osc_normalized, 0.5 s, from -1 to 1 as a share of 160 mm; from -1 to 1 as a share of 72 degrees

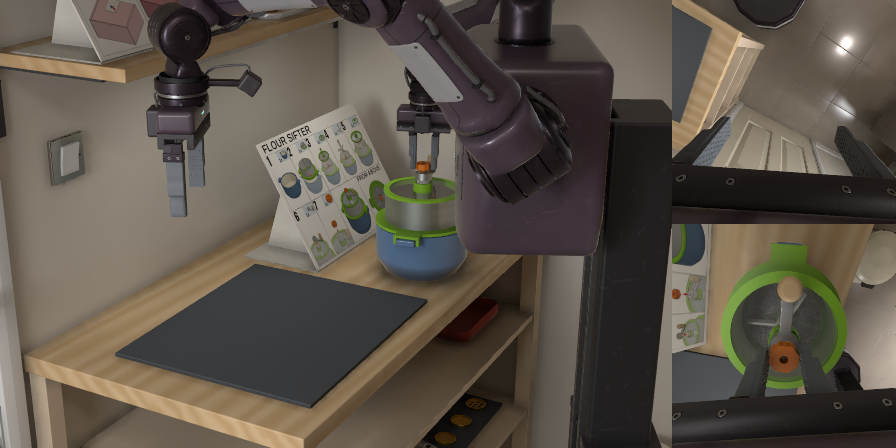R 180 -733 238, 0 0 -100, -99 13 0, 31. L 492 144 465, 0 0 -100, 0 100 0, 110. Base. Camera 198 1490 927, 7 -93 -35, -100 -7 0

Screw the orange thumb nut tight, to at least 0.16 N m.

[-0.001, 0.004, -0.001, 0.001, 0.001, -0.690, 0.16, 0.001, 0.002, -0.001, 0.000, 0.000, 0.000, -1.00, 0.000, 0.000, 0.000]
